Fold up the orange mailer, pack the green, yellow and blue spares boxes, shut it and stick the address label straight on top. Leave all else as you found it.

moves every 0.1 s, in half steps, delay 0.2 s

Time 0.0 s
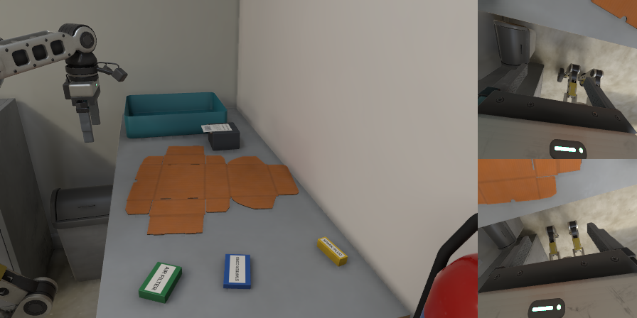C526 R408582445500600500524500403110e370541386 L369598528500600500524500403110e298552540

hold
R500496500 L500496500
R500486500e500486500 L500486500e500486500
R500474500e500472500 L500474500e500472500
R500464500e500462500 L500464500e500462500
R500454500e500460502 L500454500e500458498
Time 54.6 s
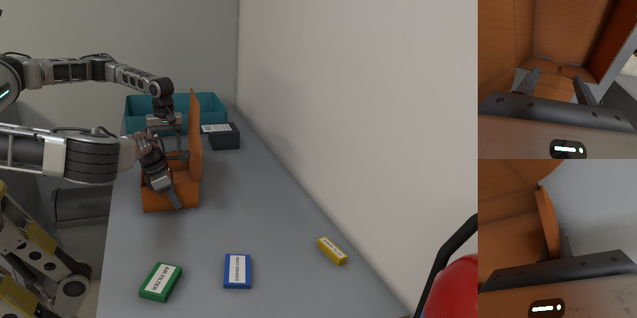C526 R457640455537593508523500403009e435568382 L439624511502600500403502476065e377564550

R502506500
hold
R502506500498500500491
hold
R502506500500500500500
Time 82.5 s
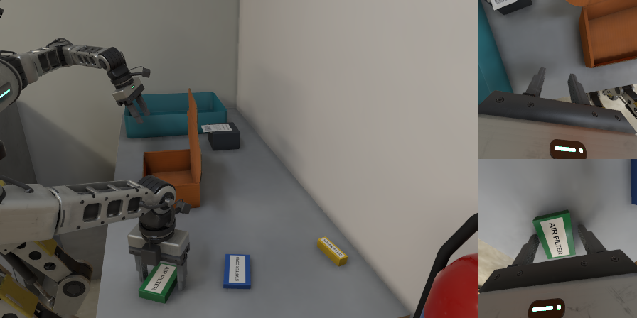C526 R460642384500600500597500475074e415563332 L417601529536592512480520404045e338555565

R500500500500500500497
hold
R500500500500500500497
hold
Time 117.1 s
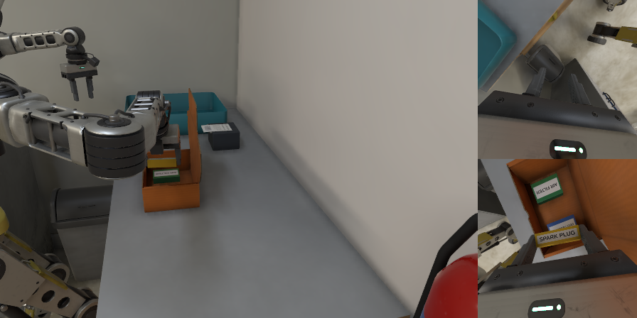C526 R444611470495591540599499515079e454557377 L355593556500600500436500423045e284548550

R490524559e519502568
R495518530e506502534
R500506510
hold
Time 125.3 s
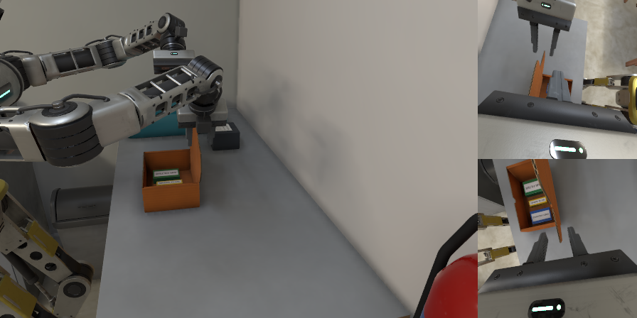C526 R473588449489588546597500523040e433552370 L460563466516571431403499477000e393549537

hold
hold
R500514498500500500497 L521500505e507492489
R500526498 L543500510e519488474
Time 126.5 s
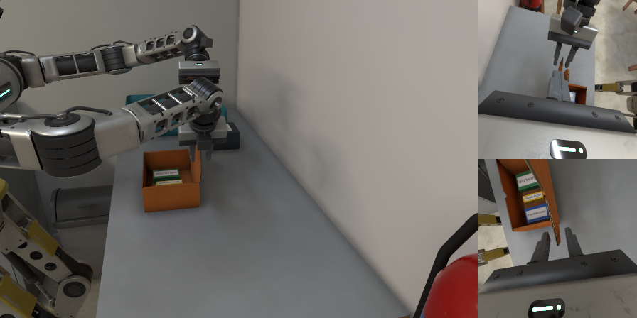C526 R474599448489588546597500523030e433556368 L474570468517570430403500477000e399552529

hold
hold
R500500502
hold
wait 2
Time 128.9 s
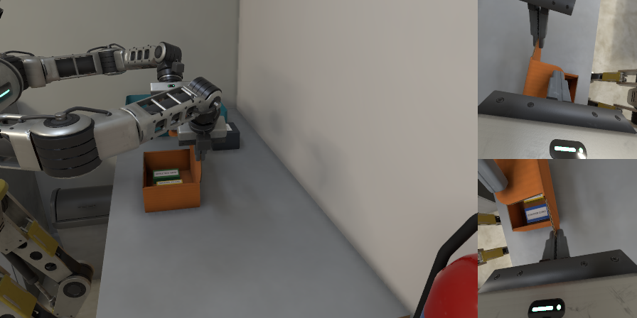C526 R473599449490588546597499524002e433556368 L455589463514582444403501477000e392555539

L506526501507500504500
L475498494505500503500
L447474498
L431462512
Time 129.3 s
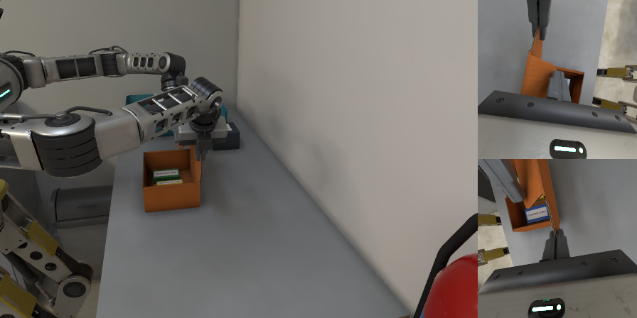C526 R473599449489588546597500523002e433556369 L455593463512585448403500477000e393556537

L434468542e446482553
L455482576
L470494598
L475500605501500502500
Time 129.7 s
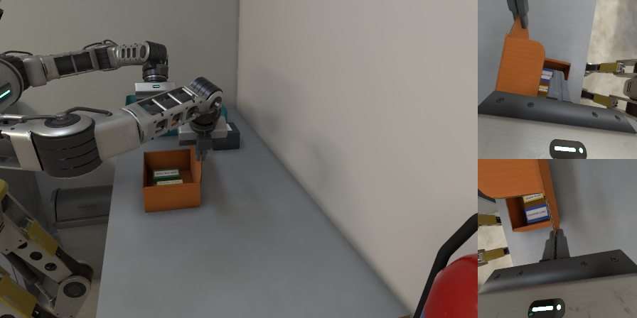C526 R474599449489588546597500523002e433556369 L442587472513585449403501477000e382553548

L475500605504500501500
L475498603506500501500e441496533
L475500603506500501510
L477500604506500501507
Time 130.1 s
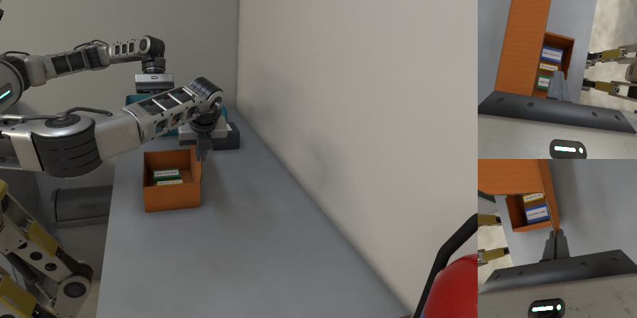C526 R474599449489588546597500523002e433556369 L436587495512586451403500477000e368554557

L488500602506500501529
L510502597
L541504576504500501527
L575504547e562490474
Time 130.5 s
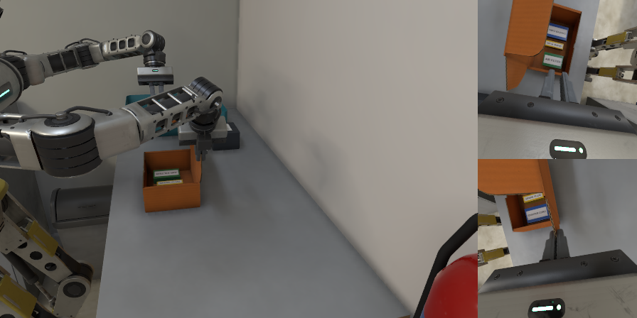C526 R474599449489588546597500523002e433556368 L434587517512588453403501477029e360555561

L590504526
L586504519502500500500
L563518513500500500497
L530538505
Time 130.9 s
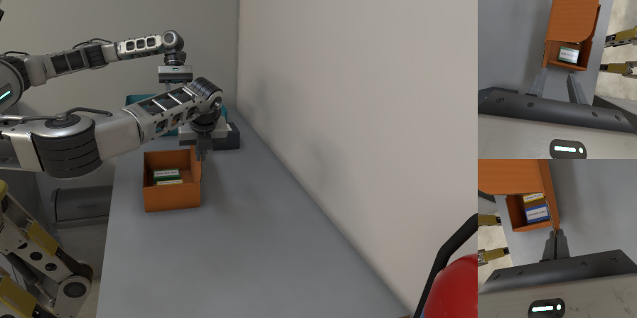C526 R474599449489588546597500523002e433556369 L451588526511588454403500477040e375554553

L508550500
L500548498
L500534498
hold
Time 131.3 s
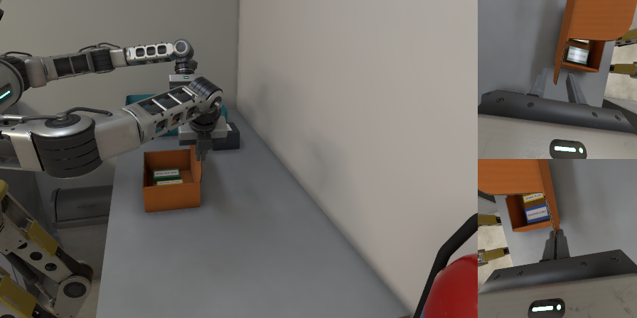C526 R474599449489588546597500523002e433556369 L455597526511588454403500477037e378558552

L500502500
hold
L500500500502500500463
hold
hold
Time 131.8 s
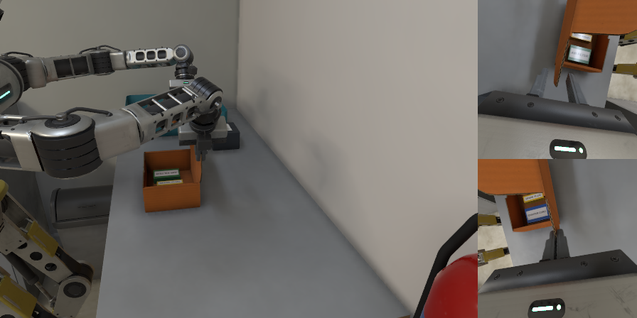C526 R474599449489588546597500523002e433556369 L455599526511588454403500477037e377558552

hold
hold
hold
R496500499500506500500 L498500500500494500500
R492500498500516500500 L492500498498484500500
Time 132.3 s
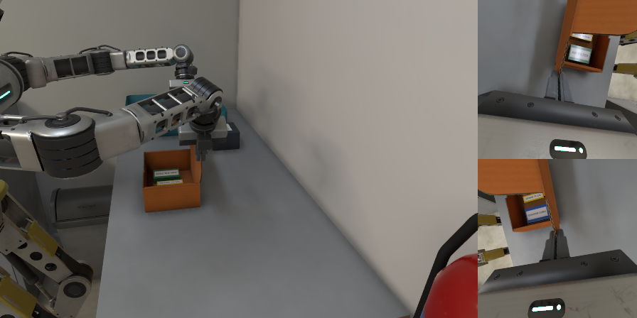C526 R474599449489588546597500523002e433556369 L455599526511589455403500477002e377558552

R488500499500526500500 L489500495498474500500e466494523
R486500499500532500500 L485500494498468500500
R484500500500536498500 L485500492498464500500
R482500500500538498500 L486500490498462500500
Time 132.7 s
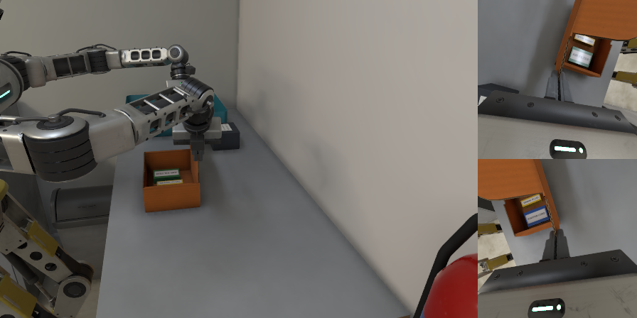C526 R471599448498588547600499506002e432555363 L453599525520588458408501460002e371557556

R481500502500538500500 L486500490498462500500
R483500504500538500500e494480484 L486500490498462500500
R484500506500540500500e495478488 L486500488498462500500
R484502506500540500500e498480500 L487500487498462500500
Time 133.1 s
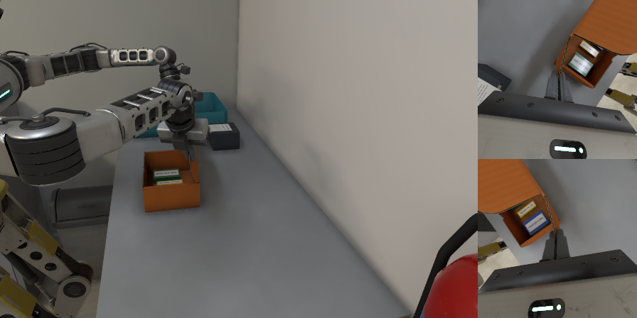C526 R467599449513588546597498477002e430553358 L450599523532588465424502435002e362557560

R484502506500538500500 L489500485500462500500
R484500508500538500500 L489500485498462500500
R486500509500538500500 L491500486498462500500
R487502509500538500500 L494500484498462500500
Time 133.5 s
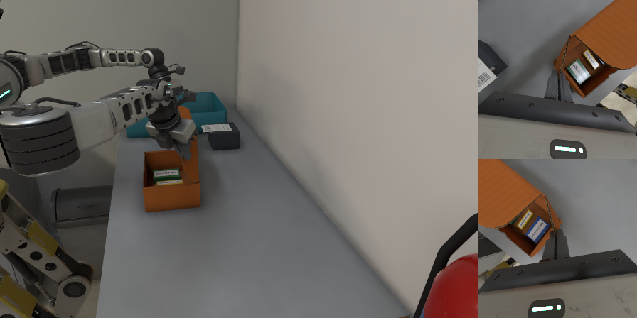C526 R464599450526587541586498449002e430549358 L447599521542587475446502416002e358557561

R493502511502536500500 L498500483498462500500
R502500511500536500500 L505500481498462500500
R506500510500534500500 L507500479499464498500
R506502510502534499500 L507502479499464496500
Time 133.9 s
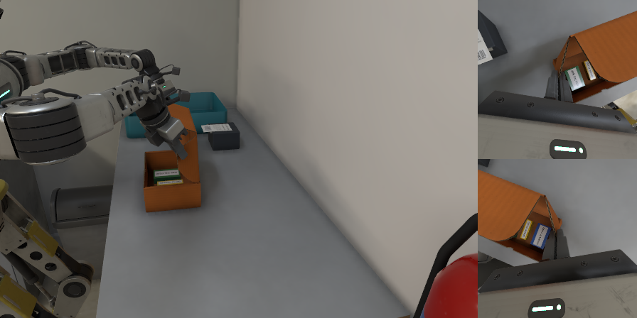C526 R462599452537587533568498427002e431547363 L447599517548587488473502404002e359556561

R500506508504532493500e505490530 L505504479500464492500e521494489
R496508507505530487500 L501508478499466485500
R496510507508530485500 L499510477500468482500
R496512507508530483500 L499510477500470482500
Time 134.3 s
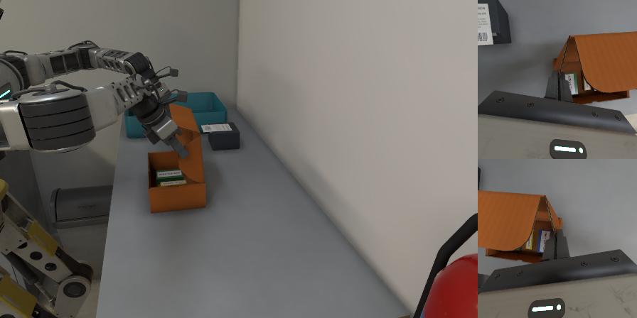C526 R462600454549583525548498413002e432545368 L447600513555584502501503400002e363555559

R496512507510530484500 L502512476499470479500
R498512508510528484500 L502512476497468479500
R501516504512524482500 L503514478499472477500
R502518500511518478500 L505518481502478474500
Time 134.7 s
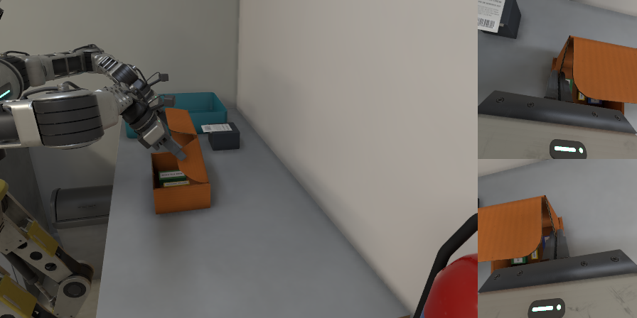C526 R462602455564575518527500404002e433548375 L447602508564575517526500403002e369559557

R505522497513510472500e503524515 L504524482503486470500
R508528492512502468500e501526502 L504528484508494467500
R511532488511498464500e502534500 L506532485511498464500e516540483
R515532489511498464500 L508534483511498464500
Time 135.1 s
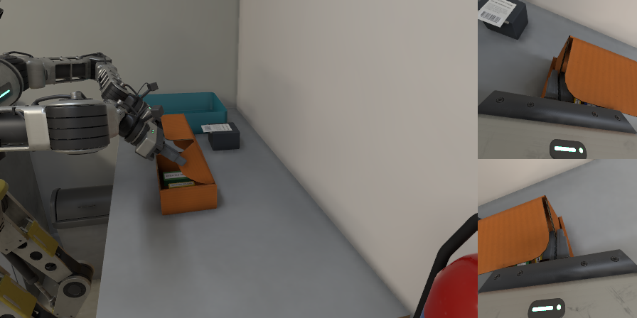C526 R463607454579558518519505402002e434553377 L448607505576558528537495407002e374566553

R517534490510498465500 L510534484510498465500
R517534490510496465500 L512534486512498466500
R518532492510498467500e498542510 L513532487512500468500
R518528494508498473500e497534514 L513530489510500474500
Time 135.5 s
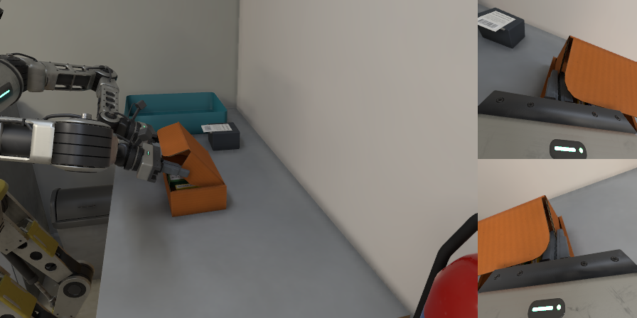C526 R466614452592532524523508403002e434563377 L450614502588532534538492408002e378576548

R513520497505498481500 L508520492507500481500
L503510495
R502502500
hold
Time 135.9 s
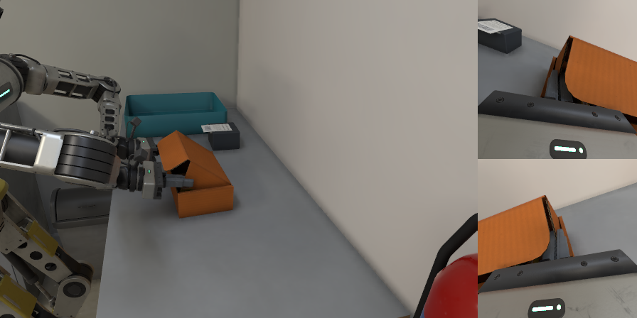C526 R468618451595517526525509404002e433568379 L452618500592517536538491408002e380582544

hold
R502500500500500500520
hold
hold
hold
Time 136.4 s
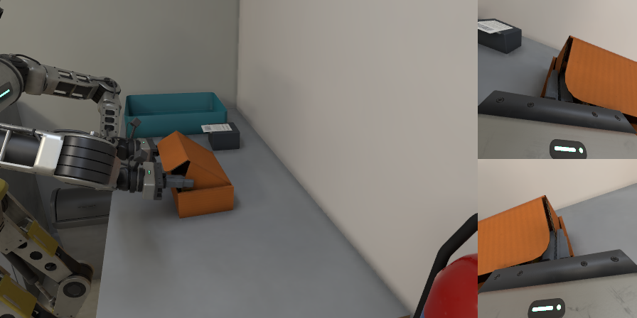C526 R468618451595517527525509404022e433568379 L452618500592518535537491408002e380582544

R492498500
R477494494
R459492490
R450492486e500502502
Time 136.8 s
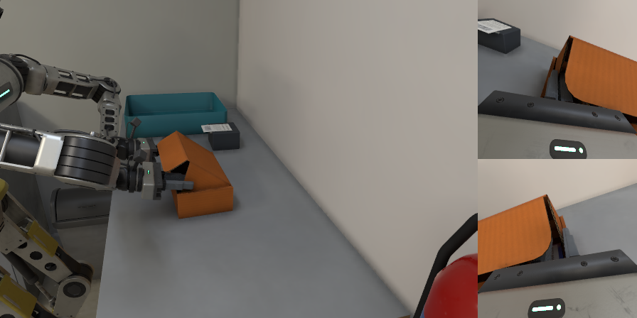C526 R466617450595517526525509404022e433569378 L452618500592518535537491407002e380582544

R463492475496498501500e499500479
R492490457491492504500e495490435
R513488447486486509500e489474407
R518486453479480509500e483464401
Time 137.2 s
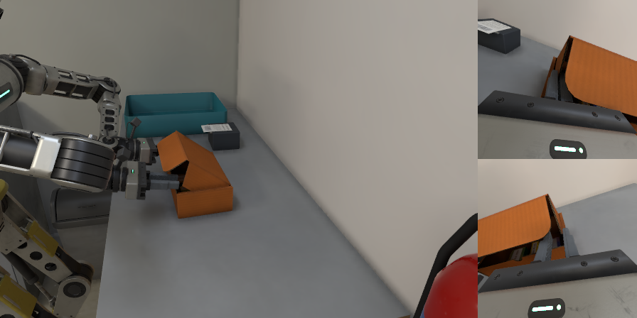C526 R459616444594520528528506404022e433568372 L452618500592518535537492407002e380582544

R517480465475476510500e477456408
R517470473474474512500e473448417
R516464485474474512500e473438434
R515460497474474512500e478428464
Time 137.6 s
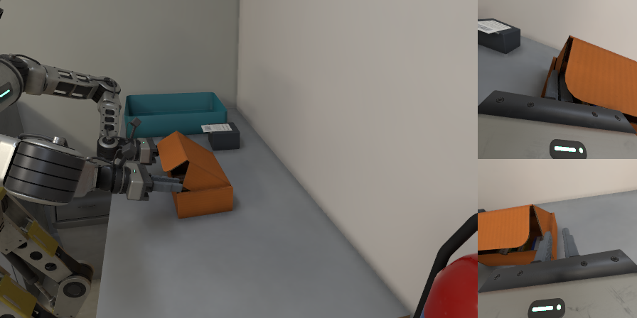C526 R463611436586533539544492411022e428558352 L452618500592518535537492407002e380582545

R515458506474476512500e482424481
R515458508474476512500e480436481
R512460509474474512500e480442489
R511460513474474512500e484442500
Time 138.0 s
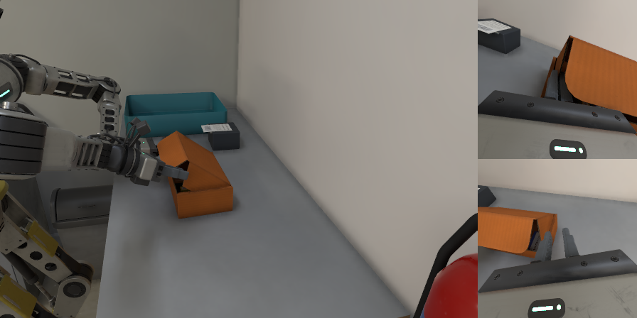C526 R466602436574549547561481423022e423544345 L452618500592518535537492407002e380582544

R507464522474476512500e491442519
R500470533474476512500e498448533
R495482538474474512508e504454544
R490492541474474512500e509468547
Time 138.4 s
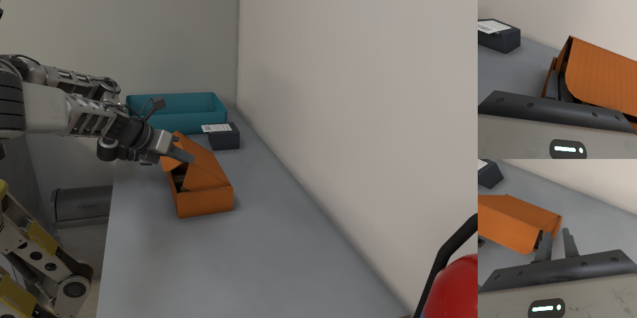C526 R467594441559564548576474441022e421531349 L452618500592518535537492407002e380582545

R488500542474476514510e513480550
R483504543474476514500
R483504543474474512510
R486502542474474512500
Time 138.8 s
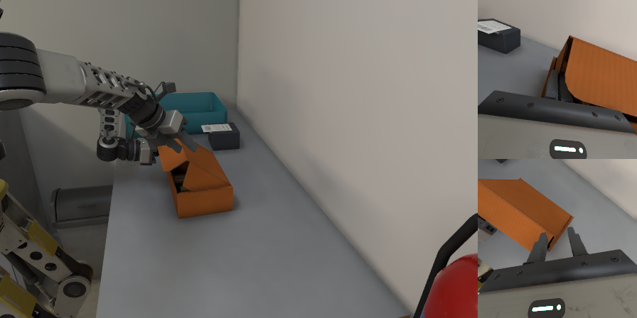C526 R465593450543579544588473462039e423526360 L452618500592518535537492407002e380582544

R486502542474474512510
R485502544474474512500
R485502544474474512505
R483504543474476512500
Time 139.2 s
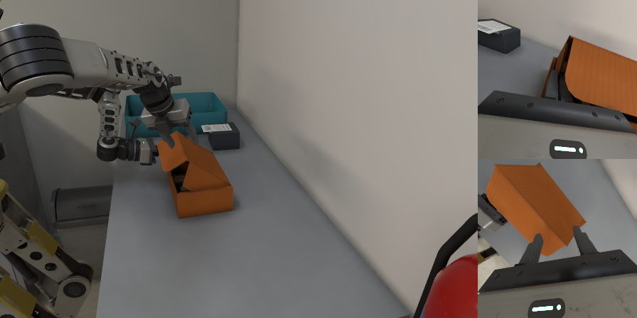C526 R462593460527590535596476485059e427526374 L452618500592518535537492407002e380582544

R486504542475476510500
R486504542477474511500
R486506542476474513500
R488510542474476512500e488520592
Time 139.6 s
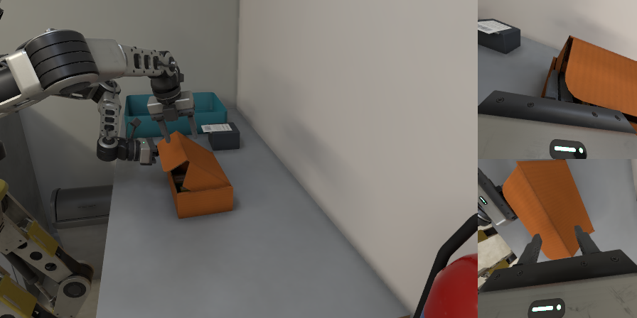C526 R458594469513597521599485508064e428530390 L452618500592518535537492407002e380582544

R488514542475476510500
R488520540477476511500
R485526544484482508500
R484534550
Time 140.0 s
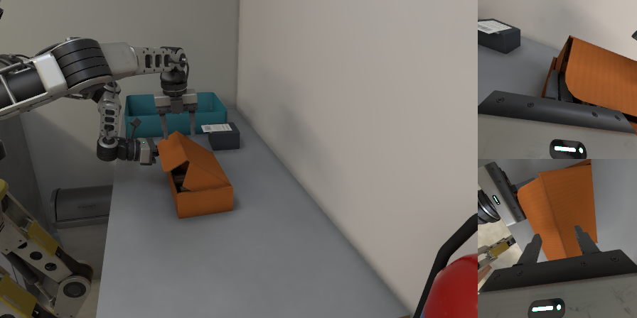C526 R455597478501600503596498528064e425536411 L452618500592518535537492407002e380582544

R488528540
R495514519
hold
hold
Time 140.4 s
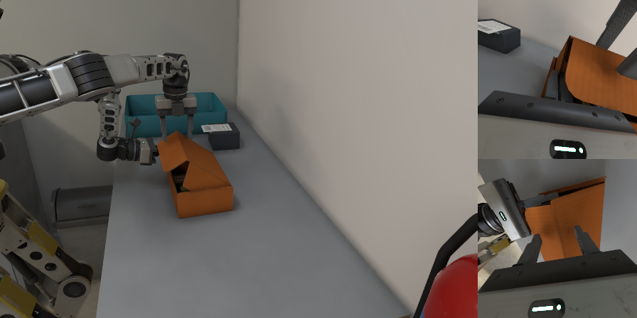C526 R452602486500600500595500531064e421542421 L452618500592518535537492407002e380582544

hold
R502500500498500500500
R500504500
R500510500500500498500
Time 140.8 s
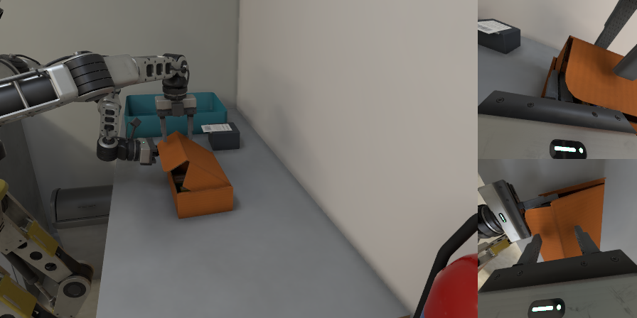C526 R453602486500600500595500531064e421542422 L452618500592518535537492407002e380582544

R500516498
R501516496500502498500
R500512498 L500502502500498500513
hold
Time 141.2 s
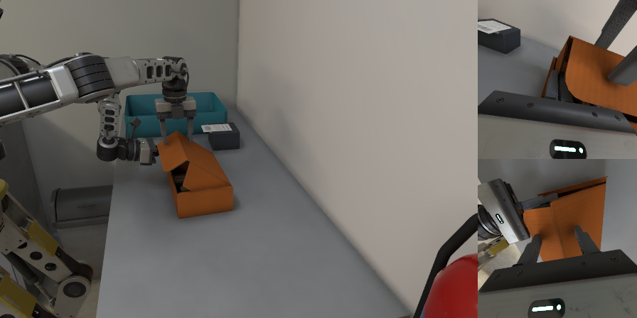C526 R453605486501600500595499531064e422543421 L452618500592518535537492407002e380582544

L500500500
R500502500
L493496494
L478494489500502500500
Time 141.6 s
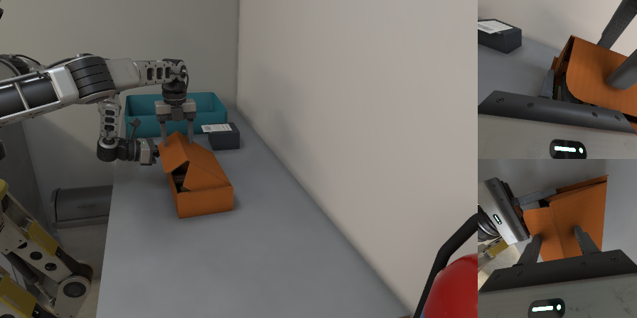C526 R453605486501600500595499531064e422543420 L452618500592518536538492408015e380582544

L463492483e498502501
L453492481e500504498
L460492488500506500485e489498510
L475496510504516501500e470480532
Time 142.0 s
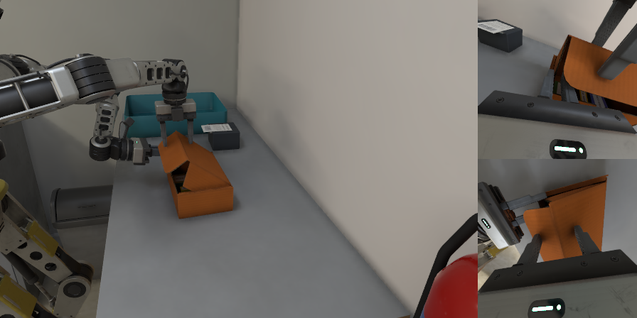C526 R453605486502600500595498531064e422543420 L445616497592518535537492407015e380583544

L488500526506522501500
L493500529506524501500
L503504523506522501500
L519510515504518501500
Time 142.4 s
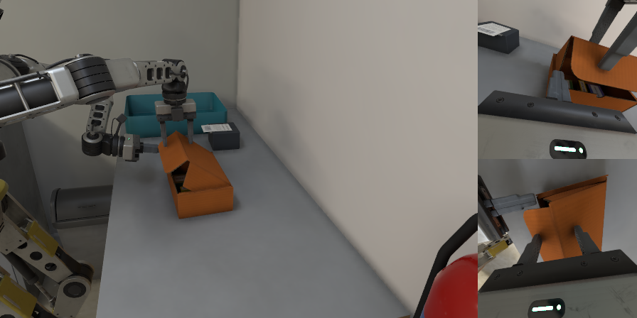C526 R453605486502600500595498531064e422543420 L441616501596518522523496403000e371577553

L527518507504514501500
L523524497504512499500
R500504500501500496500 L512526495502512500500
R504508501504500491500e502486490 L503524497502510500500e501500496
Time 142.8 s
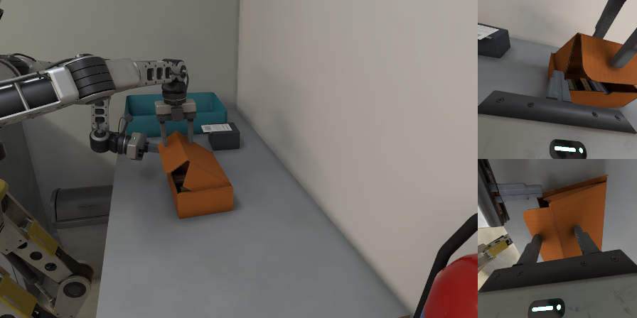C526 R453605486502600500595498531064e422543420 L445619502598517511511499401000e368575555

R508512502505500487497 L498524500501506502500
R512516503506500485500
R514518503504500484497 L498524500
R516518504504500484500
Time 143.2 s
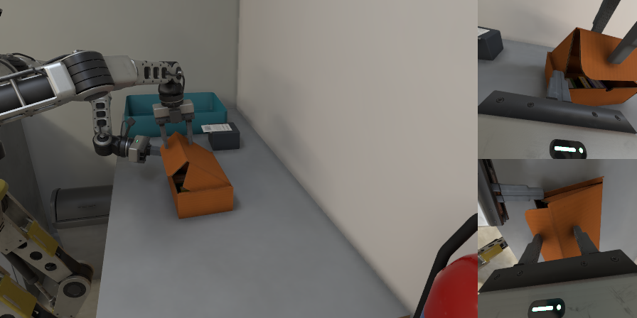C526 R453607486511599504595489530061e423541418 L446620502599514506506500400000e368575555

R515518506505500487495
R515516506504500491500
R512512503502500492500
R508508502
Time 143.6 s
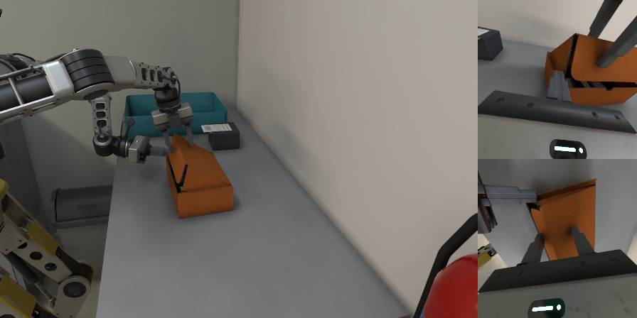C526 R456610487520598507593479530054e423540416 L446620502599514506506500400000e368575555

hold
hold
R504510501501500494500
R502518500503500488500
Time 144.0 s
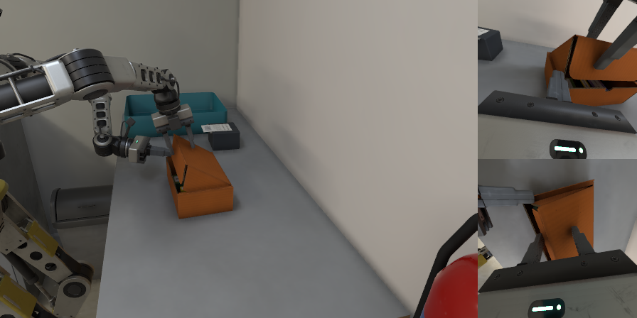C526 R456611487522597507592477530054e423540416 L446620502599514506506500400000e368575555

R498522500503500488500
R496524499502500492503
R494524499499500506500
R496522499495500521504
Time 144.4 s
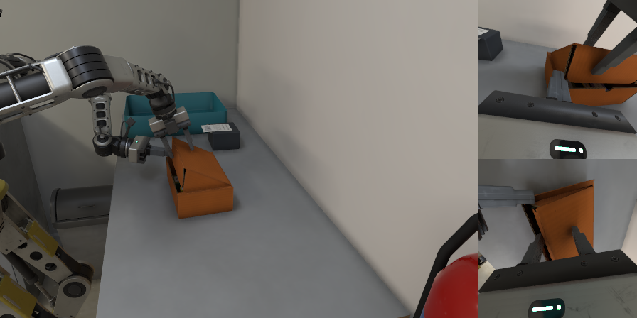C526 R455614487530595509590469529057e423538415 L446620502599514506506500400000e368575555

R500518500491500529500
R500516500489500528500
R491514496493500519500
R481516493 L498524500
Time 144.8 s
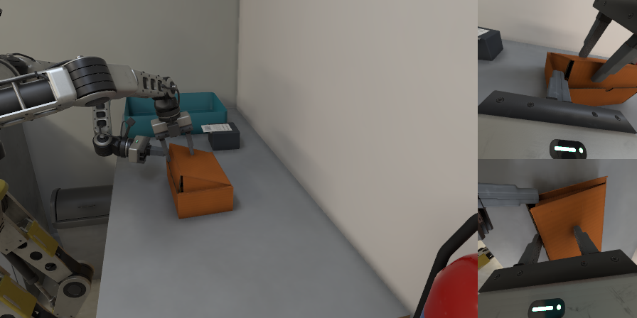C526 R454617486514599504594485531062e424546418 L446620502599514506506500400000e368575555

R479520493
R484526496
R492530498
R496530499
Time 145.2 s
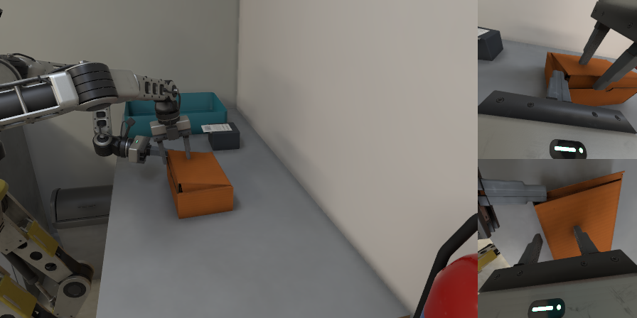C526 R451620485511599504594488531062e425546417 L446620502599514506506500400000e368575555

R500524500
R500520500
hold
hold
